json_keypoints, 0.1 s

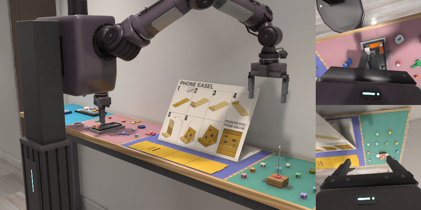R 446 -548 1059, 0 0 -100, 0 -100 0, 110. L 323 255 863, -1 0 -100, 31 95 0, 10. Base. Camera -667 -1124 1285, 69 69 -20, 71 -71 -1
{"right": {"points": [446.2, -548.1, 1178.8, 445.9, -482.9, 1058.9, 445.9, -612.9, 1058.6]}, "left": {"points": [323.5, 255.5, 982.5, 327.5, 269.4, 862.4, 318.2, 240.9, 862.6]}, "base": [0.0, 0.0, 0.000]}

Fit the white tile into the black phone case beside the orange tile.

{"right": {"points": [446.1, -547.7, 1179.0, 445.7, -482.5, 1059.1, 445.8, -612.5, 1058.9]}, "left": {"points": [324.0, 255.8, 969.1, 326.5, 265.2, 849.1, 320.4, 246.0, 849.1]}, "base": [0.0, 0.2, 0.000]}
